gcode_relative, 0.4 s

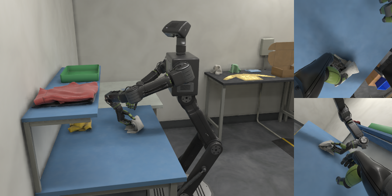R 341 -176 892, 21 44 -87, 36 80 49, 42, tips 15 18 125, 21 75 125, 4 76 125, -13 76 122, -28 78 110. L 347 33 877, -86 41 -29, -26 13 96, 6, tips 15 -36 125, 21 -57 126, 4 -57 126, -13 -51 122, -28 -53 109. Base. Camera 359 1653 1574, -6 -95 -31, -100 7 -1

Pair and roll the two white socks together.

T1 G91 G1 X0.0 Y0.0 Z0.0 A0.0 B0.0 C0.0 S42.1
T2 G91 G1 X21.6 Y-2.9 Z-9.2 A-0.5 B-0.7 C4.4 S0.0
